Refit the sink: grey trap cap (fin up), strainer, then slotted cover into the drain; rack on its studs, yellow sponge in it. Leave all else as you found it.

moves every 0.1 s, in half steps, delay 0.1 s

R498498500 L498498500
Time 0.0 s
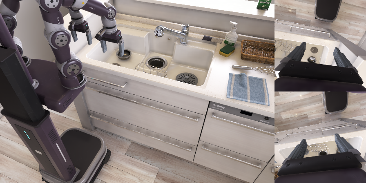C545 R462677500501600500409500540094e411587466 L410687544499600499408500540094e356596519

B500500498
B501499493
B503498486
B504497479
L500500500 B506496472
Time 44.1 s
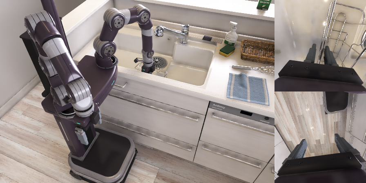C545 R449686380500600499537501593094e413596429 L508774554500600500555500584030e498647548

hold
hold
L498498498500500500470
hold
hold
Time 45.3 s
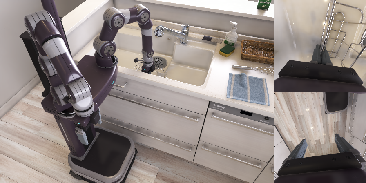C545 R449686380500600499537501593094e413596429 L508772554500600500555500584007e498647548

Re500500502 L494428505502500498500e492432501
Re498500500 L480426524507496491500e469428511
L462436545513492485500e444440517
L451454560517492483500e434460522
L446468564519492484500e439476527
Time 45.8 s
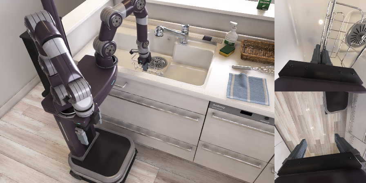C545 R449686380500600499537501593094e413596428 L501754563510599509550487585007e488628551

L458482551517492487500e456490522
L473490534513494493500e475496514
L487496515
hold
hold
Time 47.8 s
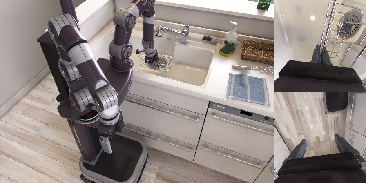C545 R472686370500600499537501593094e436596419 L518752561516597518546477586007e505627546

hold
hold
hold
L489496511
L476494526502498502500
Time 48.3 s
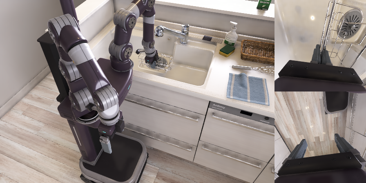C545 R472686370500600499537501593094e436596419 L518752561516597518546477586007e505627546

L458490551503496506500
L446486570503496508500
L447482584499494508500
L456480593497494510500
Re500500502 L478478594491494511500e480496540
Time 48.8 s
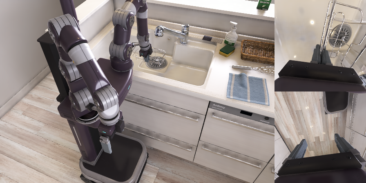C545 R472686370500600499537500593094e436596419 L506749578510598518544479587007e495625553

L508474591485494509500e497502538
L539474580483494507500e516514527
L567472564486496505500e534522521
L575476557490498505500e540528520
L571482556494498503500e536536521
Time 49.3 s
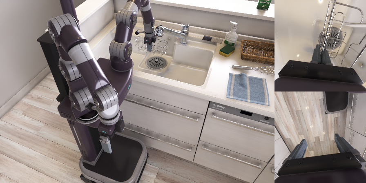C545 R472686371500600499537500593094e436596419 L515743600502600504541496591007e496627561

L555488565e524540526
L540492570e518542530
L525496556e510536527
L515496537
L506496519
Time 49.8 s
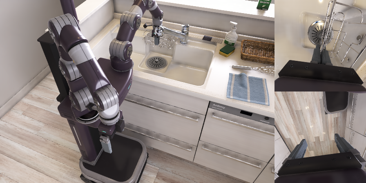C545 R472686371500600499537501593094e436596419 L527741617501600502540498591007e503639569

hold
hold
hold
hold
L503504510
L508512521
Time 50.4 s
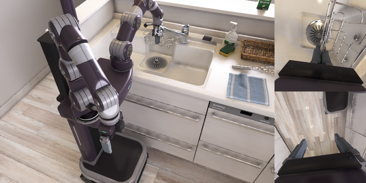C545 R472686370500600499537501593094e436596419 L528741618501600502540498591007e503640570

L513520531
L517524538
L513520533
L510514523
L505516510
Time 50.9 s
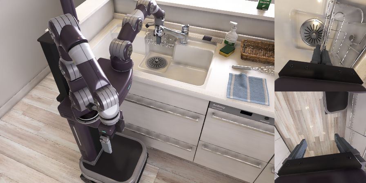C545 R472686371500600499537501593094e436596419 L531747627501600502540498591007e505652574

L502522502
L500522500
L500520498
L500516498
L500510498
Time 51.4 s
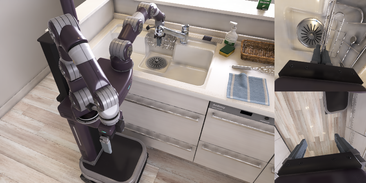C545 R472686370500600499537501593094e436596419 L532753628501600502540498592007e506657576

L498504500
hold
hold
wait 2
L500500498
L500502500
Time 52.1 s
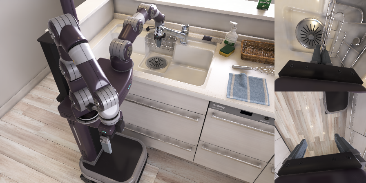C545 R472686370500600499537501593094e436596419 L532755628501600502540498592007e506657576

hold
L500500500
hold
hold
L500500500498502498521
hold
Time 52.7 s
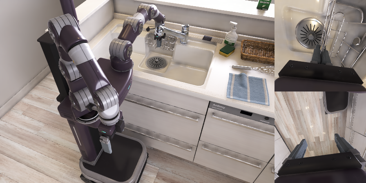C545 R472686370500600499537501593094e436596419 L532755628501600502540498591009e506658576

hold
hold
L498494496500500500500
L498480496
L500460498502500500500
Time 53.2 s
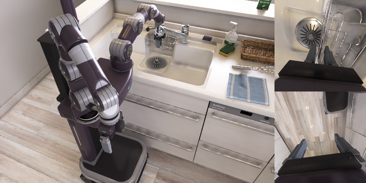C545 R472686370500600499537501593094e436596419 L532754628501600502541498591028e505657576

L502430498504500498500
L504406494504504498500
L515392485504512498500
L524394474506520497500
L535398467508526497500
